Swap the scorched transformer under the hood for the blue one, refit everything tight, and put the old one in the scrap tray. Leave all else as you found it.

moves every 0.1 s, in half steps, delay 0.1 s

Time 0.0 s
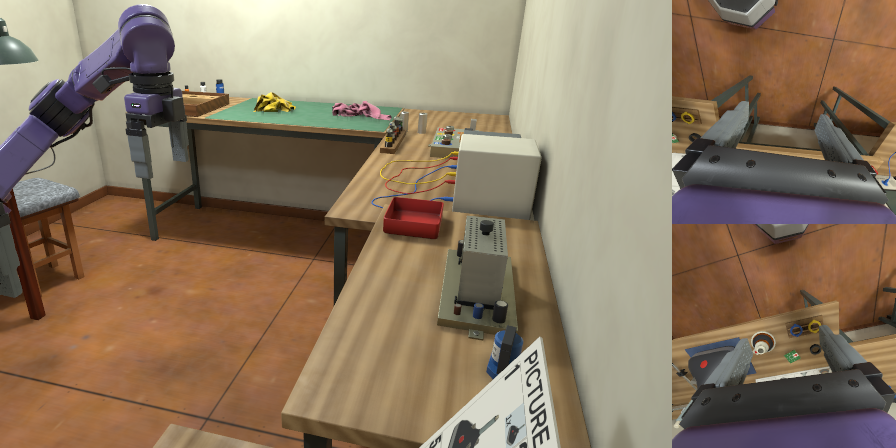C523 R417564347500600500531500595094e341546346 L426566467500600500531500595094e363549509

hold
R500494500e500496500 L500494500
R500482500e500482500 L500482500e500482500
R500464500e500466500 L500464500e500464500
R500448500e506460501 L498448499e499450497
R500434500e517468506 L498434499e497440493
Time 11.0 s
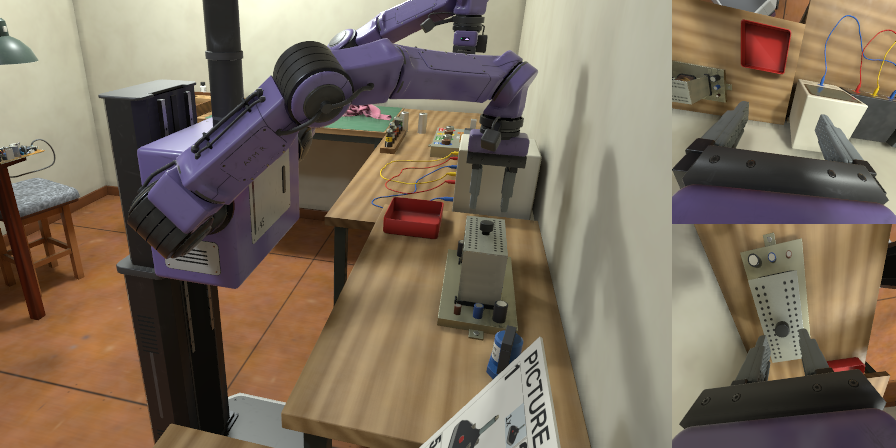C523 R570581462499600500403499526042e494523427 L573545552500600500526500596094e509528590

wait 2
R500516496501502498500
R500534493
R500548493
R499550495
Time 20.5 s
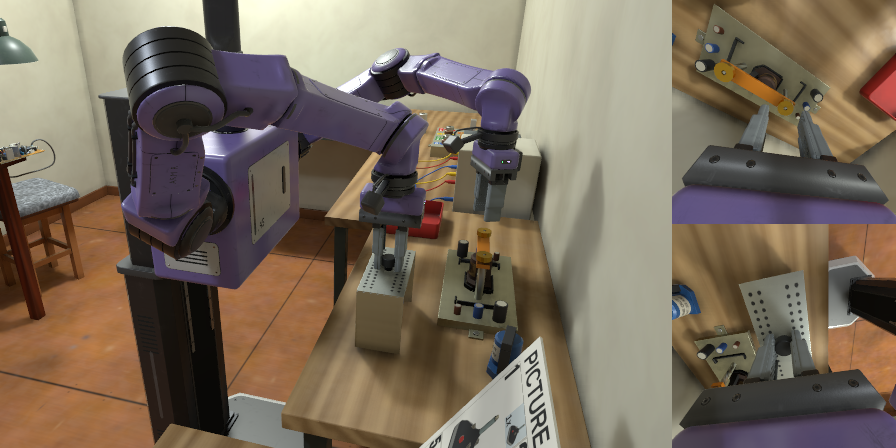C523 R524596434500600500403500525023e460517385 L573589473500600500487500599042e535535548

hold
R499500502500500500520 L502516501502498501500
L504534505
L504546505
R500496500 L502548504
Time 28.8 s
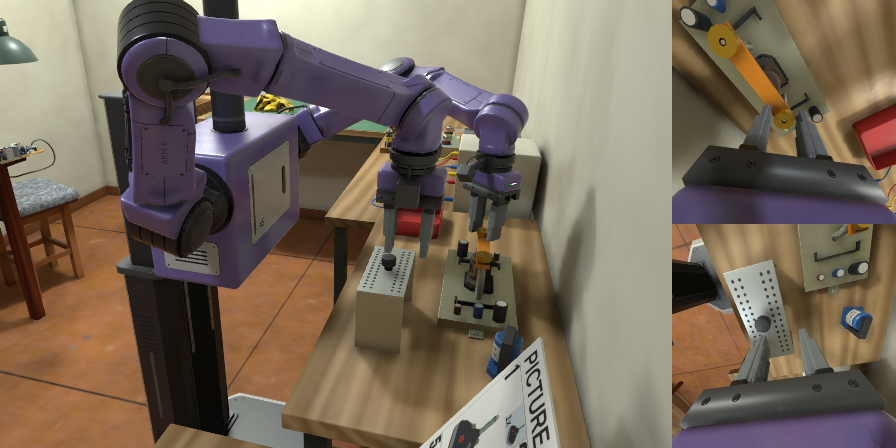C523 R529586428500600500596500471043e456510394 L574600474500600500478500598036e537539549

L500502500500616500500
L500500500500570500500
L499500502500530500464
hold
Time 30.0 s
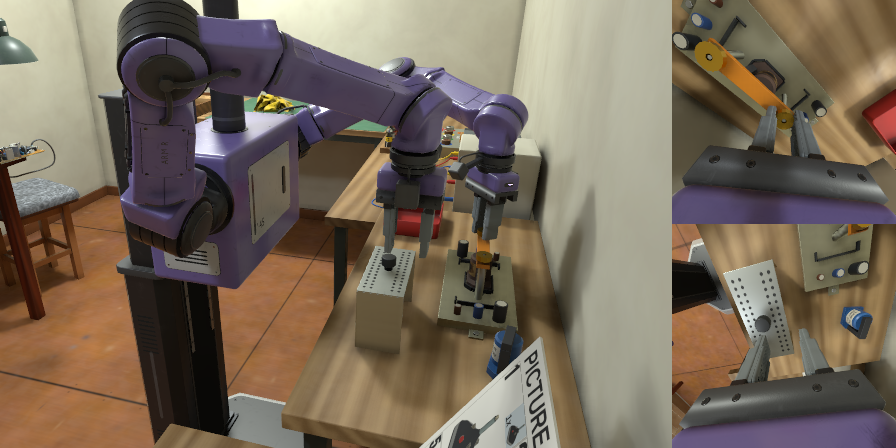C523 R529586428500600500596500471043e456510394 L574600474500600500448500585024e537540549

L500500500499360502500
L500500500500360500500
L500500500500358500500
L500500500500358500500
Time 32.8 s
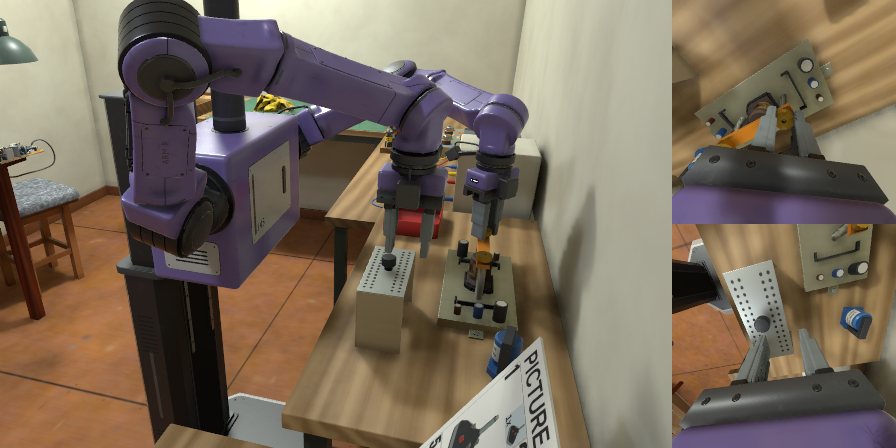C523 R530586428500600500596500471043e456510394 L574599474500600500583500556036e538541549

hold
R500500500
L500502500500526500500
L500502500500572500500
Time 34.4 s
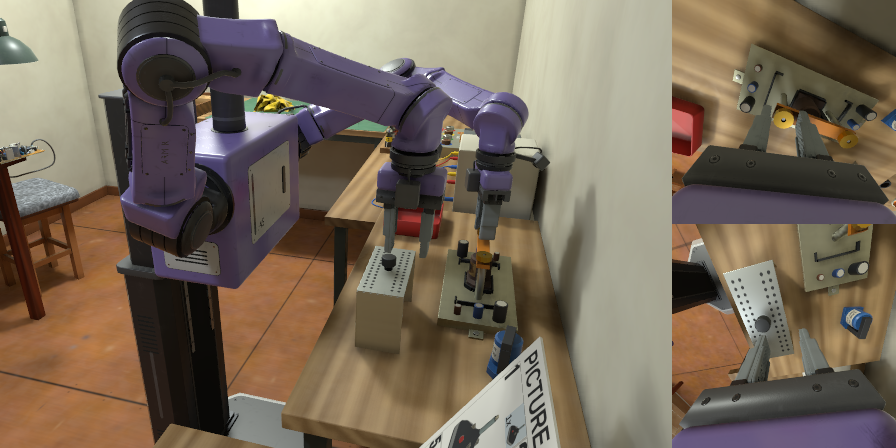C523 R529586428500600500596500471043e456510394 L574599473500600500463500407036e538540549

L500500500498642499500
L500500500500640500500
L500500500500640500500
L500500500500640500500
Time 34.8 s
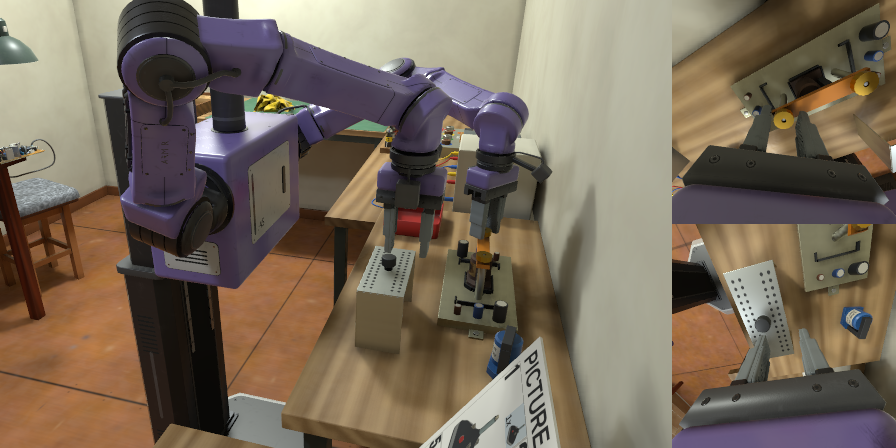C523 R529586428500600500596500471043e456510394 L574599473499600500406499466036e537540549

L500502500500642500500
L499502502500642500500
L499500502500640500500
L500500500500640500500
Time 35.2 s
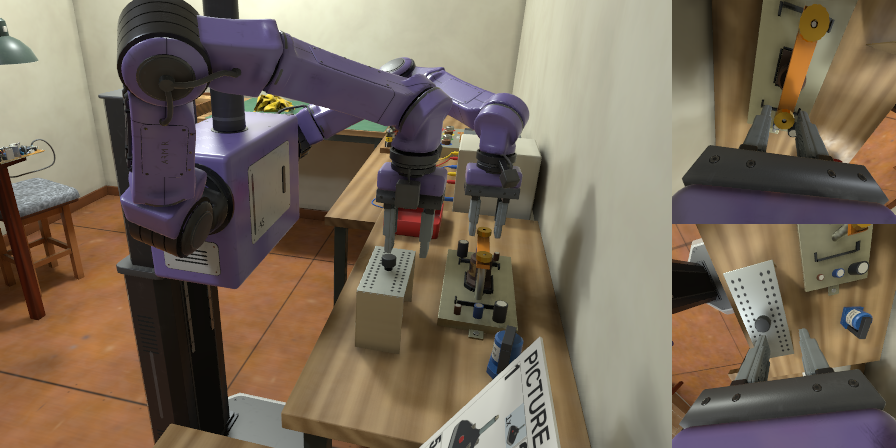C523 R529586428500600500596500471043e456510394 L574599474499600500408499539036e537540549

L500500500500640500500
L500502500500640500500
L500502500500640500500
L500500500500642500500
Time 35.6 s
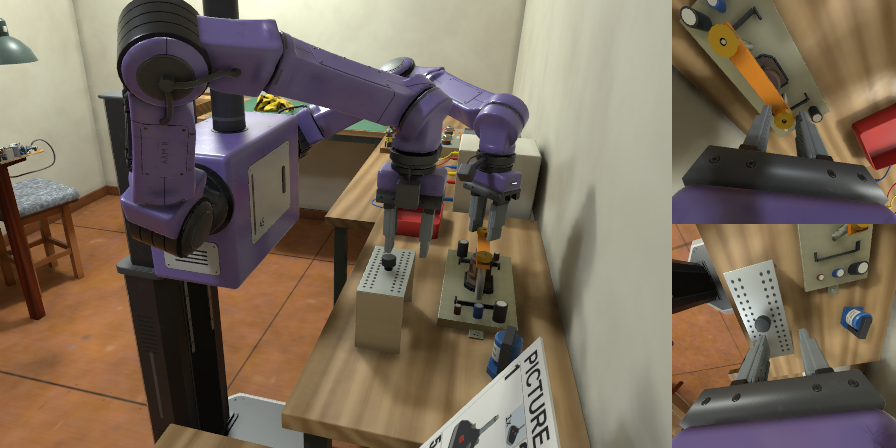C523 R529586428500600500596500471043e456510394 L574600474500600501467499595036e537539549

L500500500500616500500
L500500500500570500500
L500500500500530500464
hold
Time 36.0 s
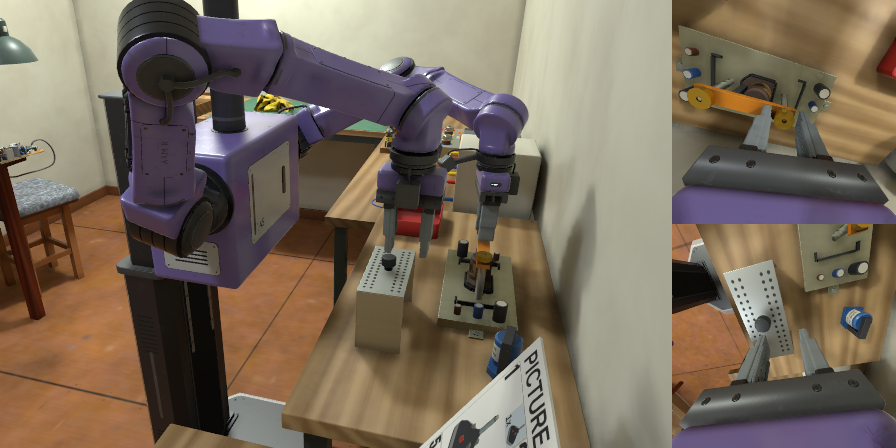C523 R529586428500600500596500471043e456510394 L574600474500600500519500598036e537539549

hold
hold
L500500500500474500500
L500500500500430500500
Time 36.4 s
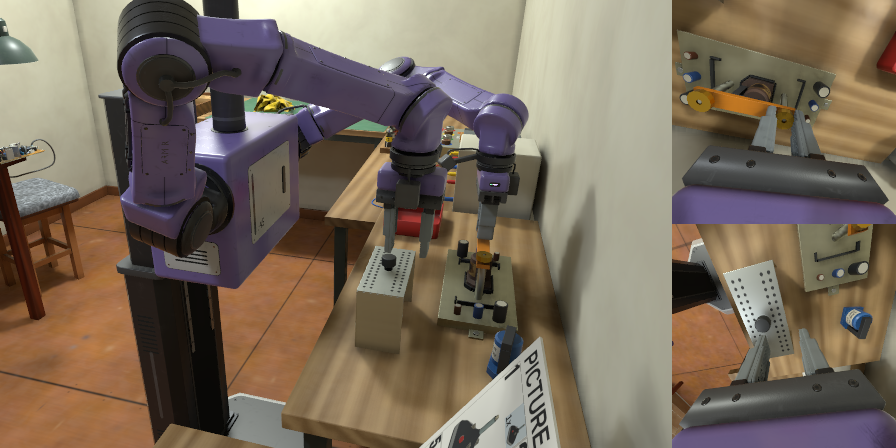C523 R529586428500600500596500471043e456510394 L574600474500600501512499599024e537539549

L500500500500388500500
L498500499500368500500
L498500499500362500500
L498500499500360500500
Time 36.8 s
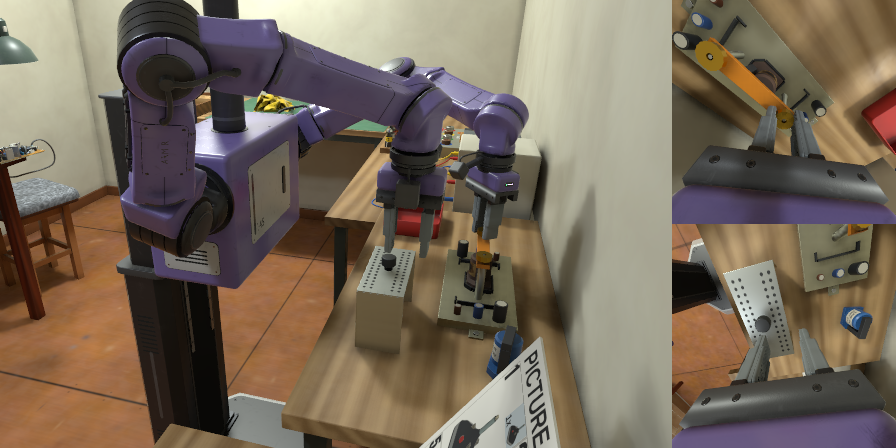C523 R530586428500600500596500471043e456510394 L574600474500600500439500579024e537540549

L498500499500358500500
L498500499500358500500
L498500499500360500500
L500500500500360500500
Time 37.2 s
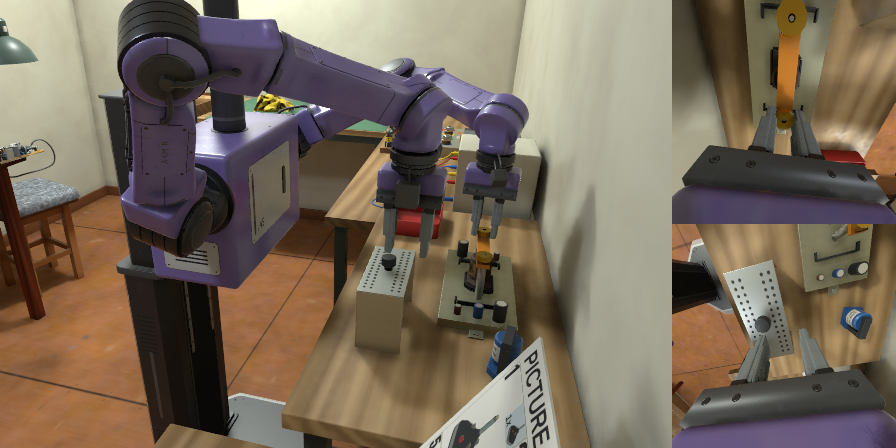C523 R530586428500600500596500471043e456510394 L574600474500600500401500517024e538540549

L500500500500360500500
L500500500500358500500e497496501
L501500498500358500500
L501500498500358500500
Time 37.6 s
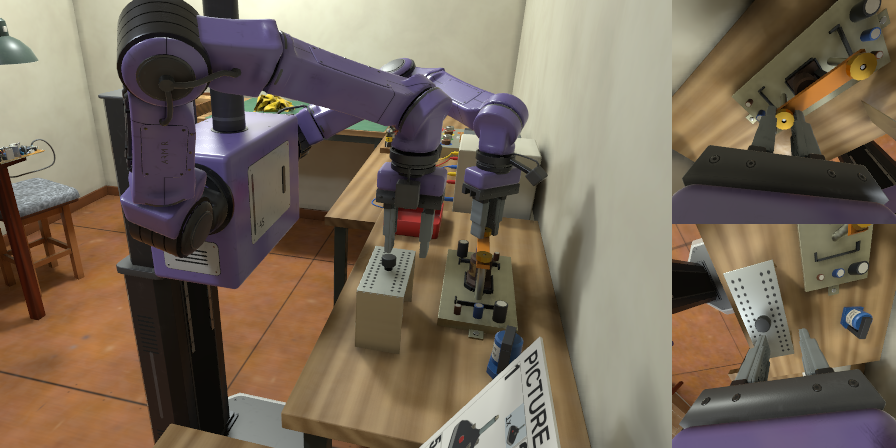C523 R529586428500600500596500471043e456510394 L573600474500600500429500430024e537540549

L501500498500360500500
L501500498500360500500
L500500500500360500500
L500500500500358500500
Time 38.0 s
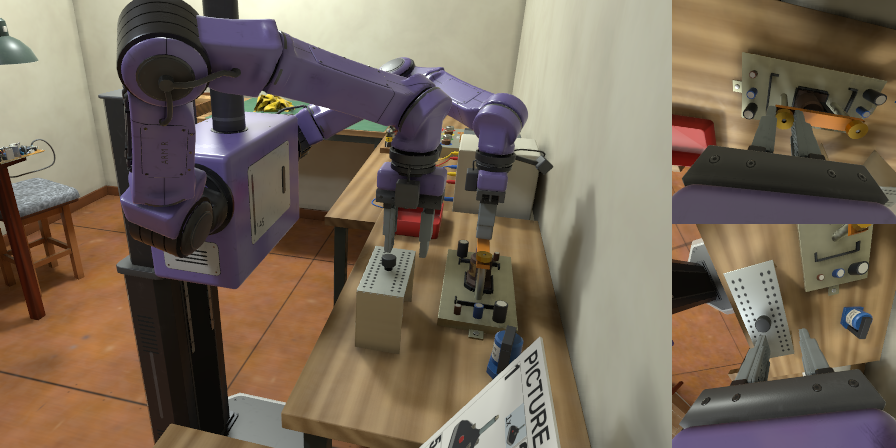C523 R529586428500600500596500471043e456510394 L573599474500600500505500400024e537540549

L500500500500358500500
L500500500500360500500
L500500500500360500500
L500500500500360500500
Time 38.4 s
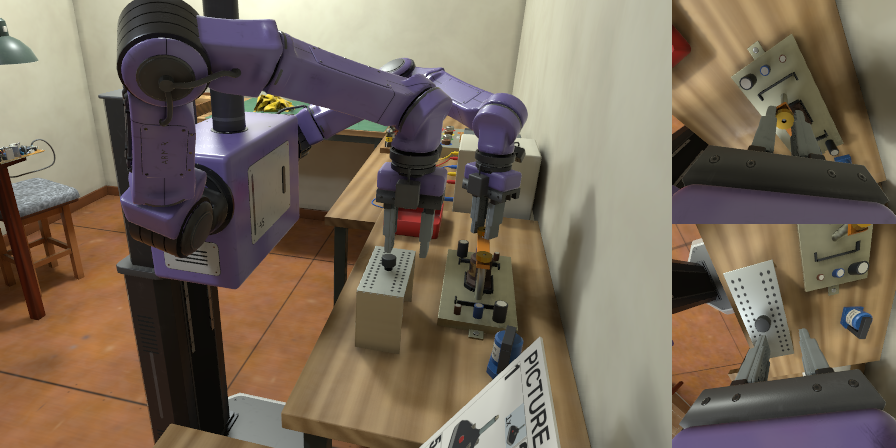C523 R529586428500600500596500471043e456510394 L573599474500600500578500438024e538540550

L500498500500358500500
L500494500500358500500
L500492500500358500500
L500490500500360500500
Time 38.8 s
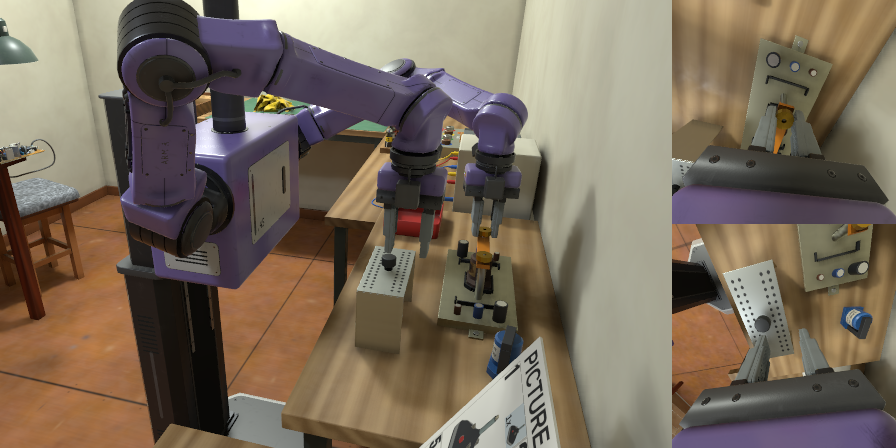C523 R530586428500600500596500471043e456510394 L574599474500600500598500518024e538540549

L500490500500384500500
L500490500500430500500
L500490500500470500500
hold
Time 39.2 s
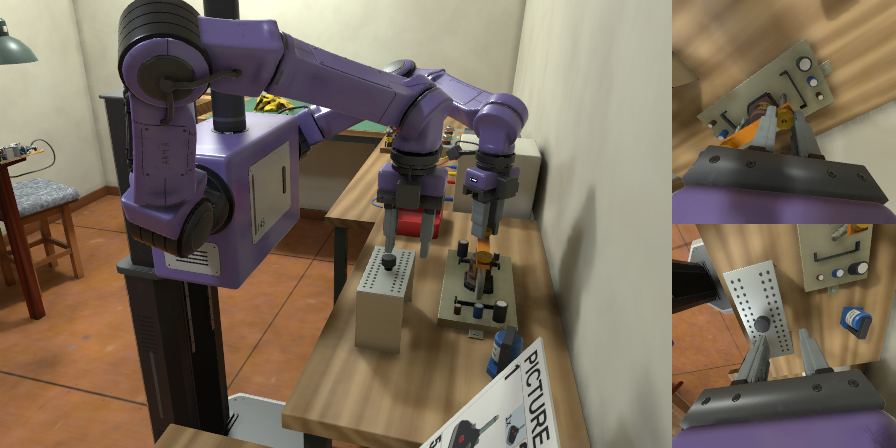C523 R530586428500600500596500471043e456510394 L574599474500600500583500555024e538541549

hold
hold
L500490500500500500512
hold
hold
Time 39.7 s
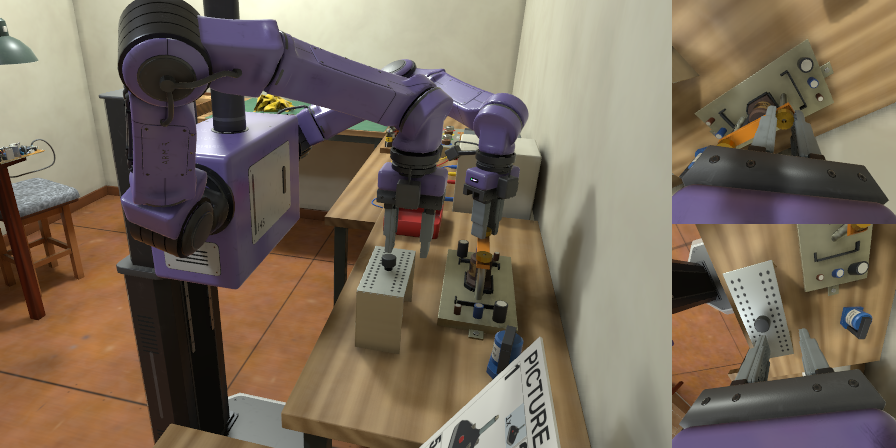C523 R530586428500600500596500471043e456510394 L574599473500600500583500556036e538540549

hold
L500504500500526500500
L500502500500572500500
L499502502500612500500
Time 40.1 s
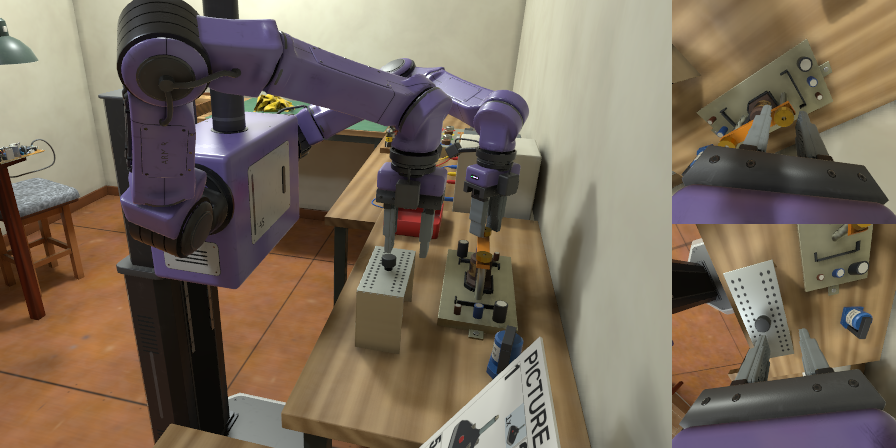C523 R530586428500600500596500471043e456510394 L574598473500600500587500549036e538540549

L499500502500634500500
L500502500500640500500
L500502500500642500500
L500500500500644500500
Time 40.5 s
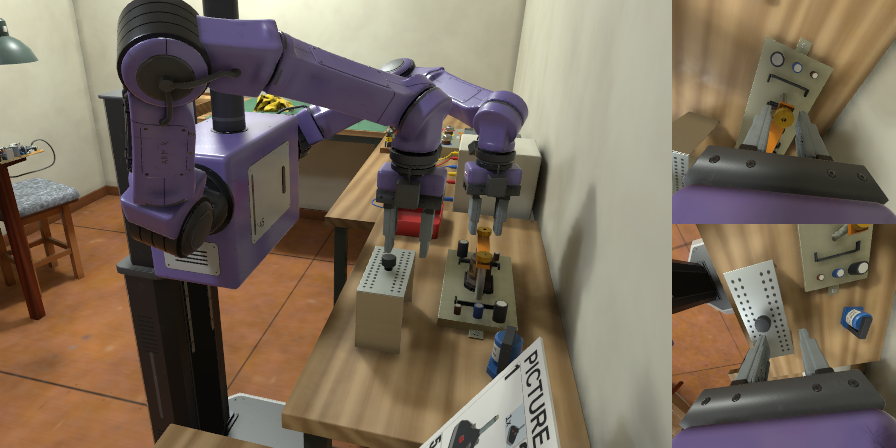C523 R529586428500600500596500471043e456510394 L574599474500600500593500463036e538540549

L500500500500644500500
L500500500500642500500
L500502500500642500500
L500500500498642499500
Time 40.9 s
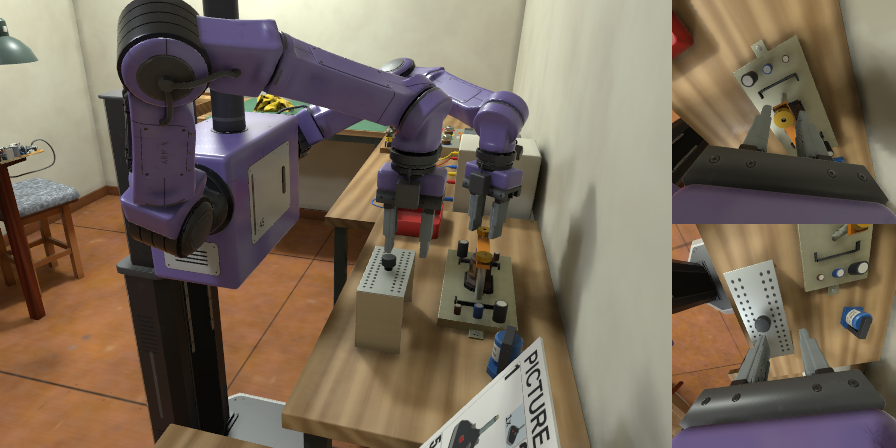C523 R529586428500600500596500471043e456510394 L574599474500600500533500406036e537540549

L500500500498642499500
L498500499498642499500
L498502499500644500500
L500502500500644500500
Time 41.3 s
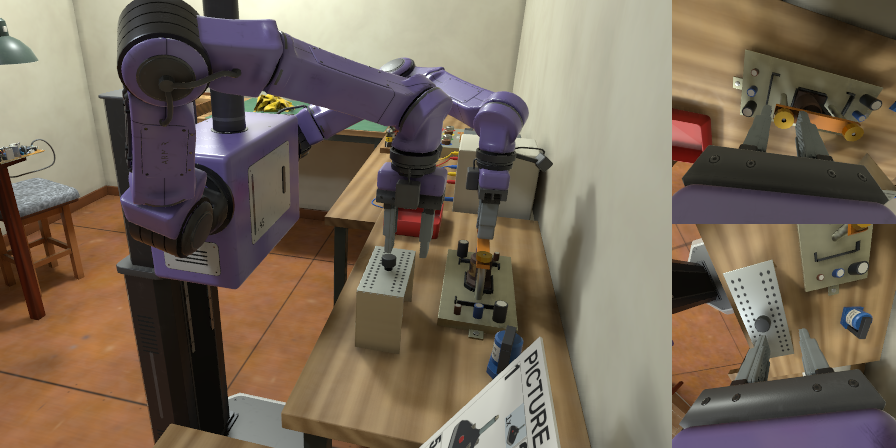C523 R529586428500600500596500471043e456510394 L574599474500600499460499408036e537540549

L500500500500642500500
L500500500498642499500
L500500500498642499500
L500502500500642500500
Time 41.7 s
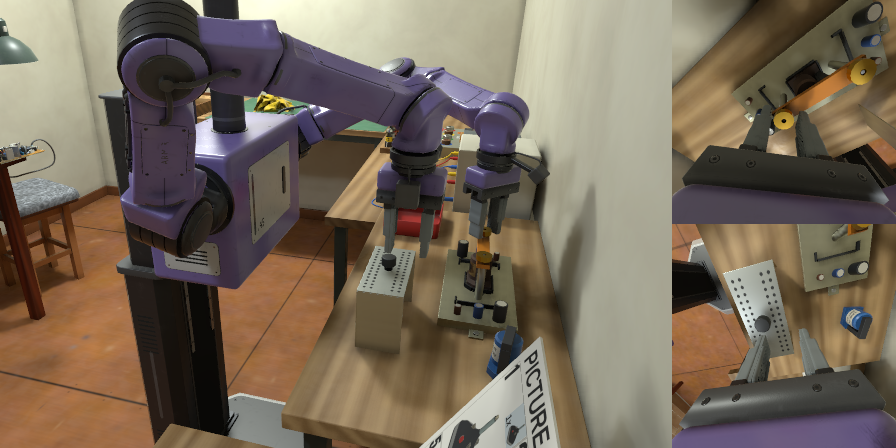C523 R529586428500600500596500471043e456510394 L574599473500600500404499470036e537540549

L500502500500642500500
L500500500500642500500
L499500502500644500500
L499500502500618500500
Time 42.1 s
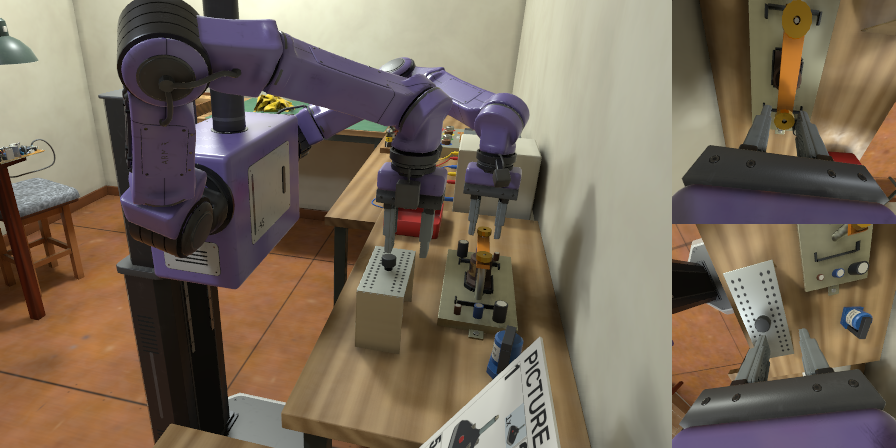C523 R529586428500600500596500471043e456510394 L574599474499600500421499562036e537540549

L499500502500572500500
L500500500500530500464
hold
hold
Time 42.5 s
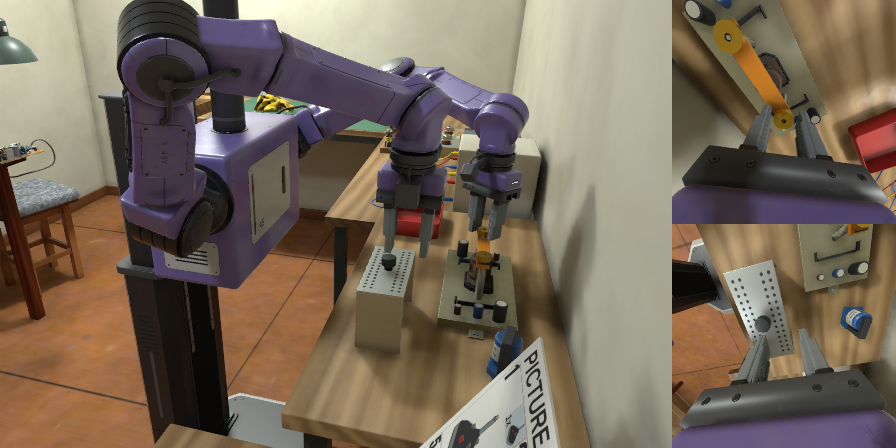C523 R529586428500600500596500471043e456510394 L574599474499600500444499583024e537539549

hold
L500500500500474500500
L500500500500428500500
L500500500500388500500
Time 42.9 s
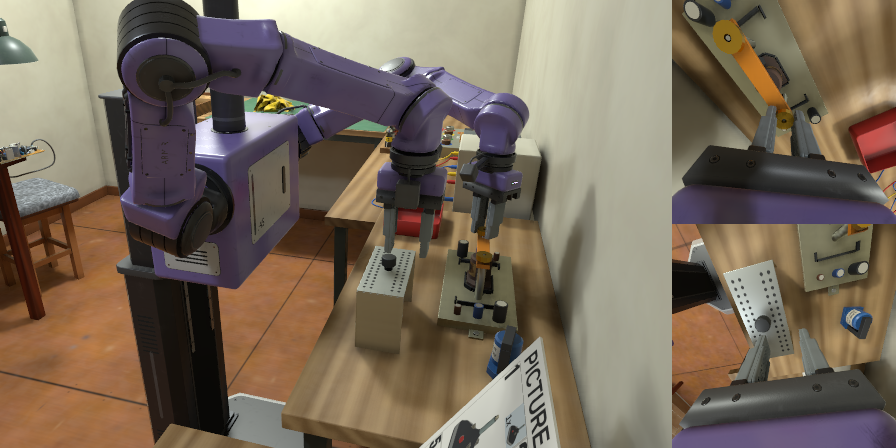C523 R529586428500600500596500471043e456510394 L574599474499600500438499578024e537540549

L500500500500366500500
L500500500500360500500
L500500500500358500500
L500500500500358500500
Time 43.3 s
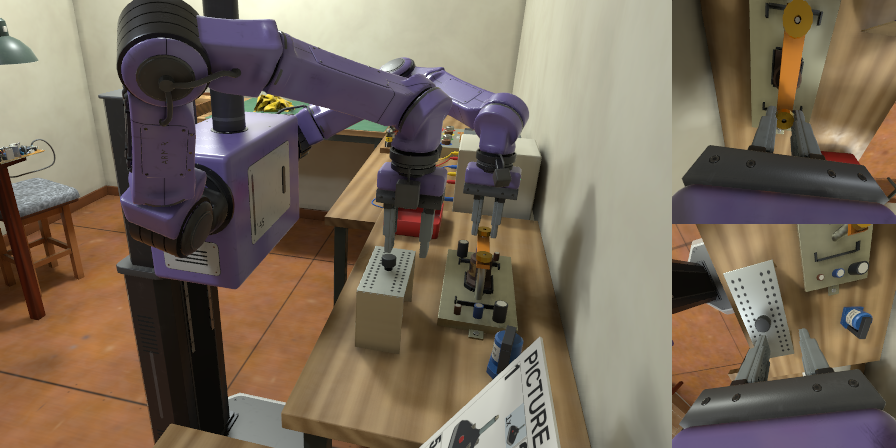C523 R529586428500600500596500471043e456510394 L574599474499600500401499512024e537540549

L500500500500358500500
L500500500500356500500
L500500500500356500500
L500500500500356500500
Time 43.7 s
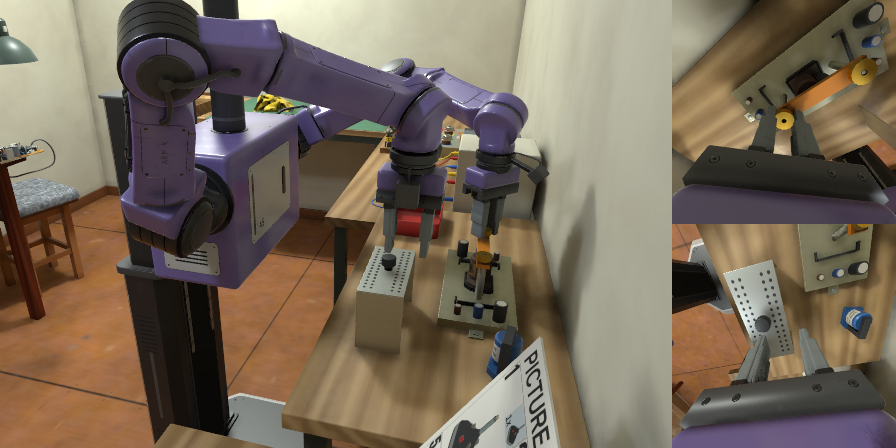C523 R529586428500600500596500471043e456510394 L574599474500600499426500433024e538540550

L500500500500358500500
L500500500500358500500e497494498
L500500500500358500500
L500500500500358500500
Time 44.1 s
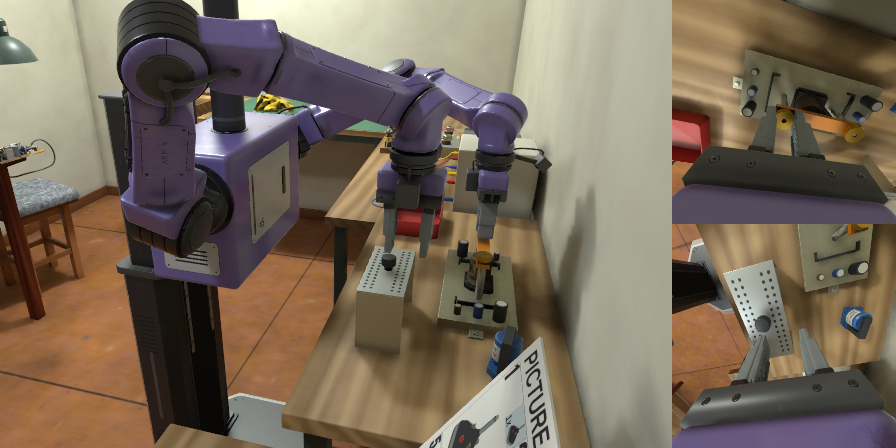C523 R529586428500600500596500471043e456510394 L574599474501600500513500401024e537540550

L500500500500358500500
L500500500500356500500
L500500500500356500500
L500498500500356500500
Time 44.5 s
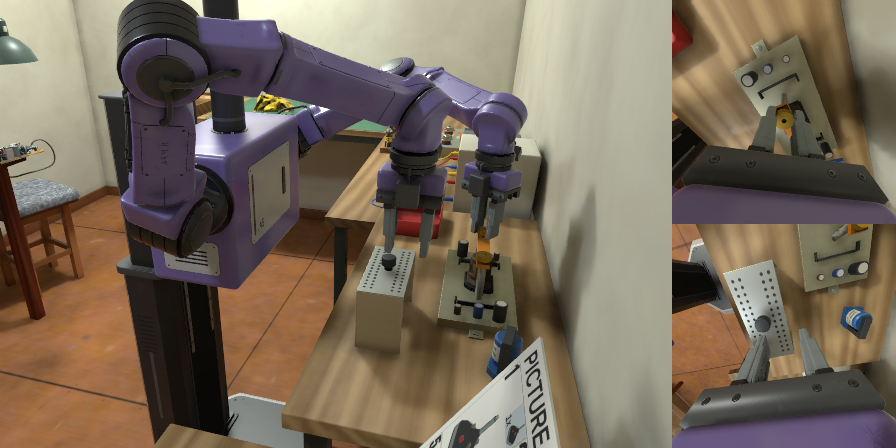C523 R529586428500600500596500471043e456510394 L574599474501600500577499437024e537540549

L500494500500358500500
L500492500500358500500
L500492500500358500500
L500492500500382500500
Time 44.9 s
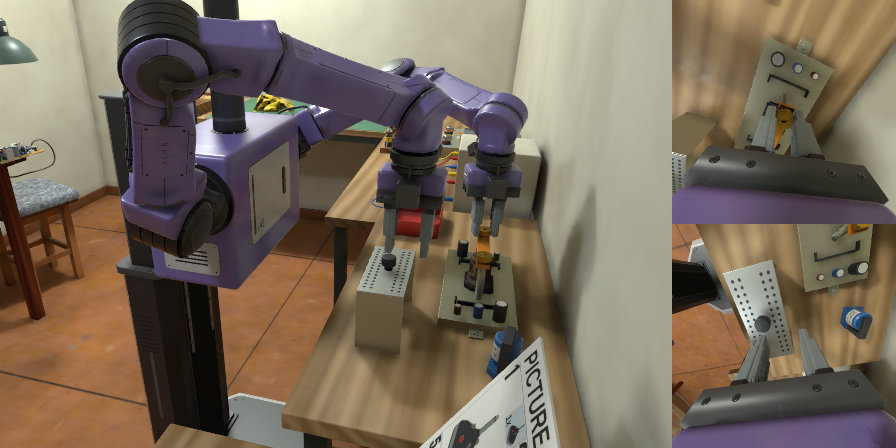C523 R530586428500600500596500471043e456510394 L574599474500600501599499517024e537540549

L500492500500428500500
hold
hold
hold
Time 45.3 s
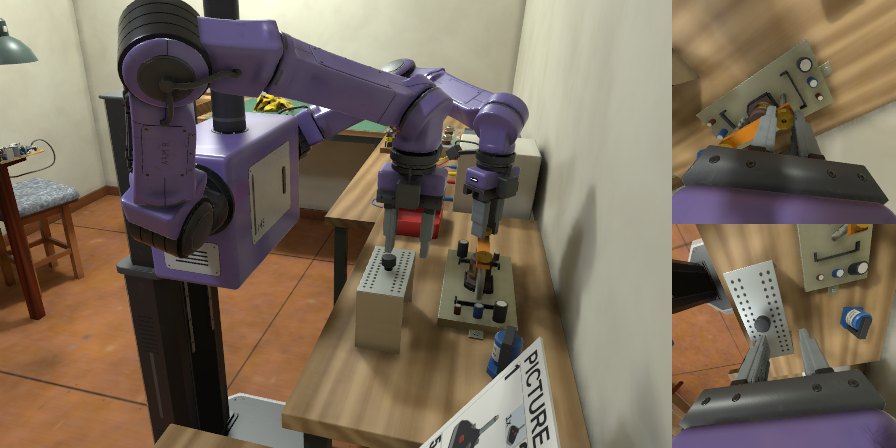C523 R530586428500600500596500471043e456510394 L574599474500600501583499556024e538540549

hold
L500492500500500500512
hold
hold
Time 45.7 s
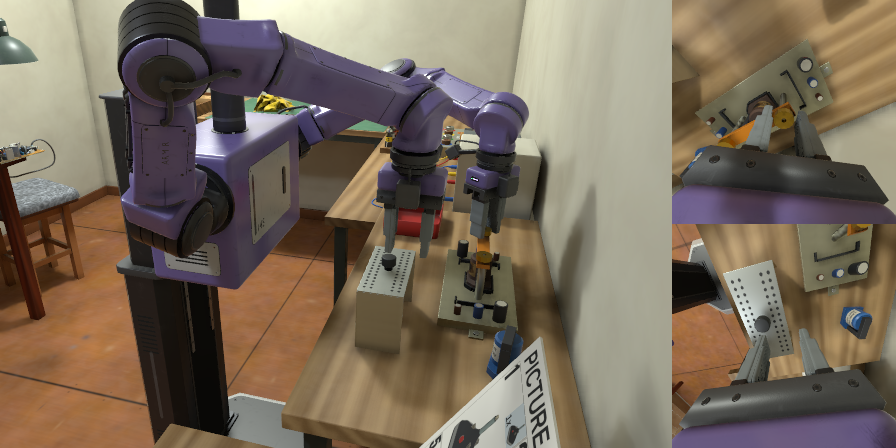C523 R529586428500600500596500471043e456510394 L574598474500600501583499556036e537540549

hold
L500502500500526500500
L500502500500572500500
L500500500500612500500
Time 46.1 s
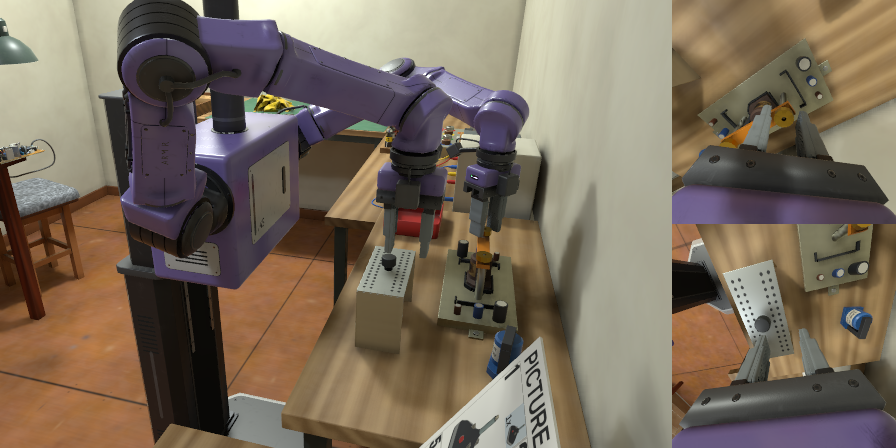C523 R530586428500600500596500471043e456510394 L574598473500600501590499543036e537540549

L499500502500634500500
L500500500500640500500
L500502500500642500500
L500502500500642500500
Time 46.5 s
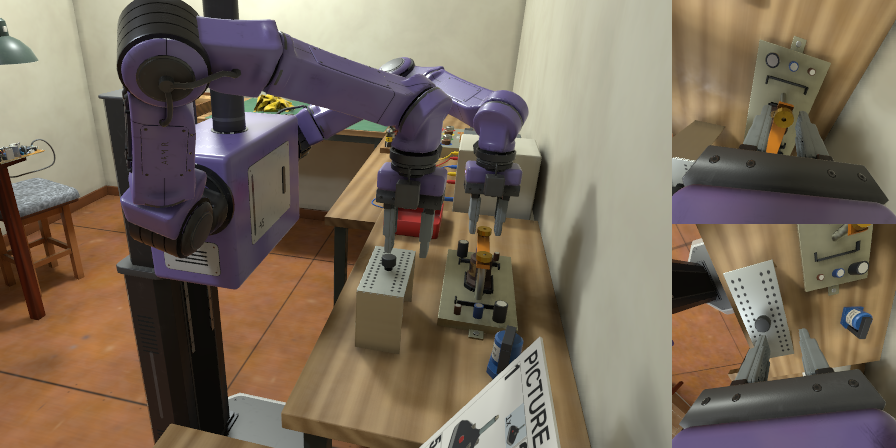C523 R529586428500600500596500471043e456510394 L574598474500600500593500463036e537540549

L500500500500644500500
L500500500500644500500
L500500500500642500500
L498502499500642500500
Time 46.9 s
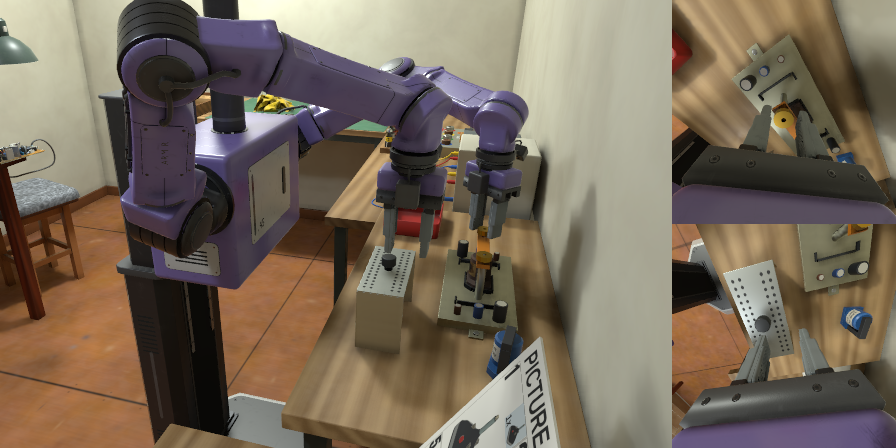C523 R529586428500600500596500471043e456510394 L574599474500600500523500403036e537540549

L498502499500642500500
L500500500500642500500
L500500500500642500500
L500500500498642499500
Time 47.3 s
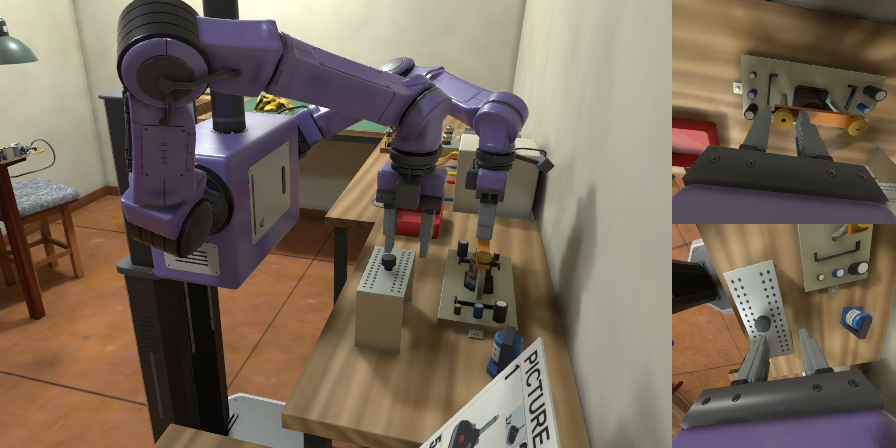C523 R529586428500600500596500471043e456510394 L574599473500600500450500413036e537539549

L500502500500644500500
L500502500500644500500
L500502500500642500500
L500500500499642502500
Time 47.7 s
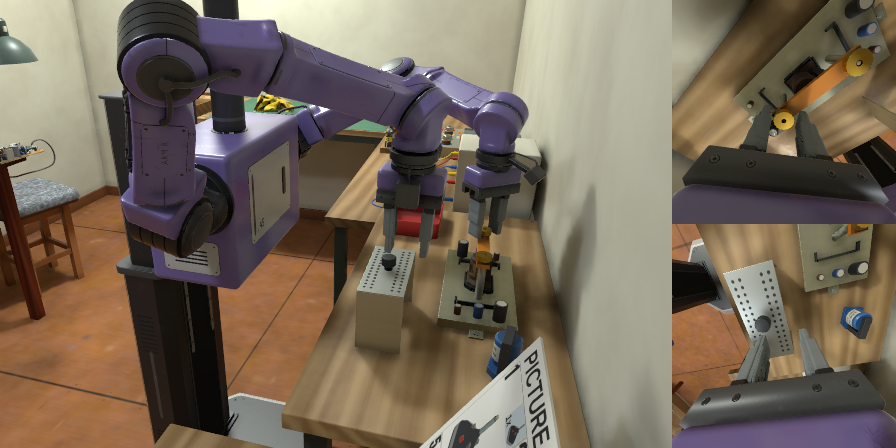C523 R529586428500600500596500471043e456510394 L574599473500600500402500481036e537540549

L499500502500642500500
L499500502500642500500
L500500500500642500500
L500500500500618500500
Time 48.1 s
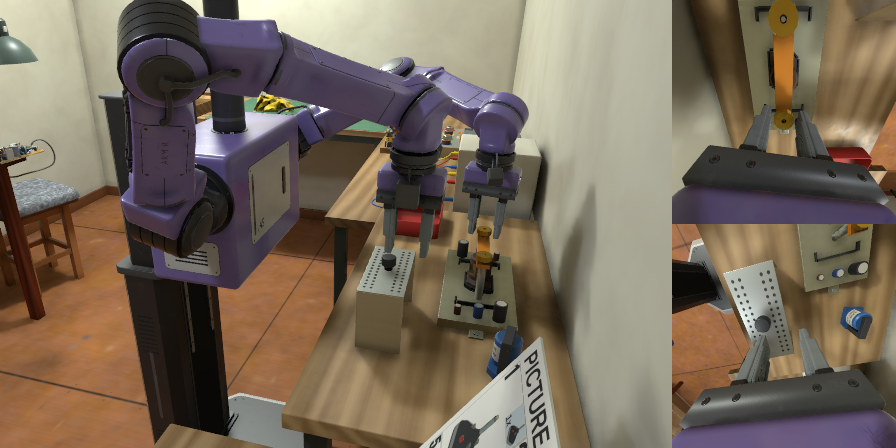C523 R529586428500600500596500471043e456510394 L574599474500600500428500569036e537539549

L500500500500572500500
L500500500500530500464
L500500500500508500500
hold
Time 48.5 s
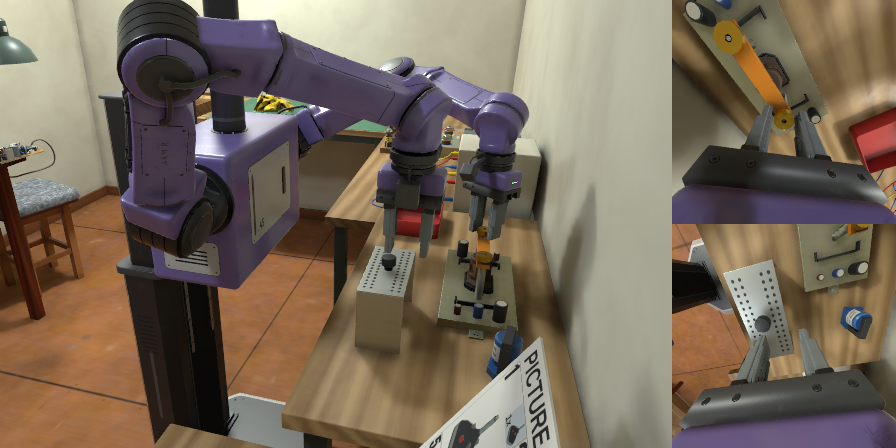C523 R529586428500600500596500471043e456510394 L574599474500600500444500583024e537539549

hold
L500500500500474500500
L500500500500428500500
L500500500500388500500
